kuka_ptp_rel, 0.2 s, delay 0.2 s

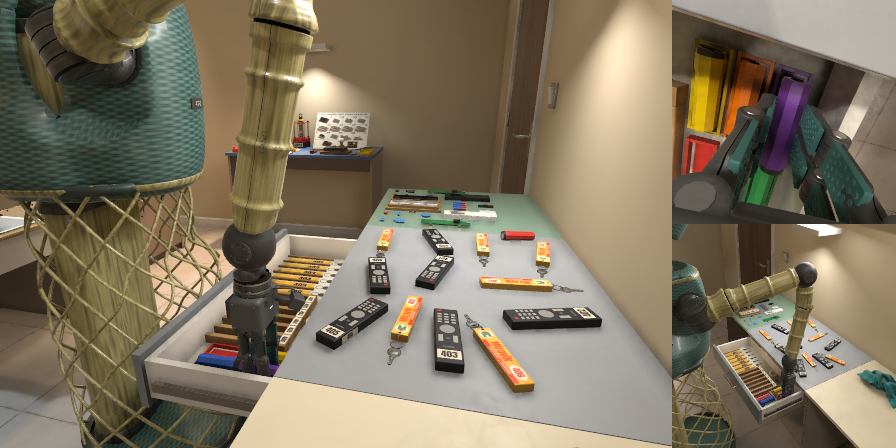R joints 112 21 -13 123 -21 13 5, 455 -423 752, 0 0 -100, -16 -99 0, 26. Torso joints 762. Base. Camera 661 -1015 1214, -10 94 -31, 99 10 -1

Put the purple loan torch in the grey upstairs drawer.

PTP_REL {A1 -0.08, A2 0.07, A3 0.04, A4 -0.12, A5 -0.04, A6 -0.06, A7 0.00}
GRIP(16.8)
